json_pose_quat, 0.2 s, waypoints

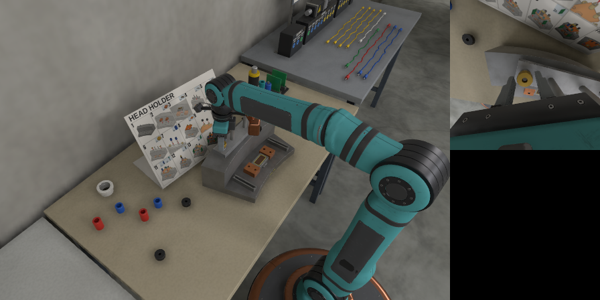R 537 218 164, 0 0 -100, 88 -47 0, 41. Base. Camera -211 488 949, 65 -24 -72, -35 -94 1
{"arm": {"position": [0.537, 0.218, 0.164], "rotation": [0.001, -0.856, -0.517, 0.002], "gripper": 0.041}, "base": [0.000, 0.000, 0.000]}

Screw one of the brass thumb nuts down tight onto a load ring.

{"arm": {"position": [0.536, 0.218, 0.164], "rotation": [0.001, -0.505, -0.863, 0.004]}, "base": [0.000, 0.001, 0.000]}
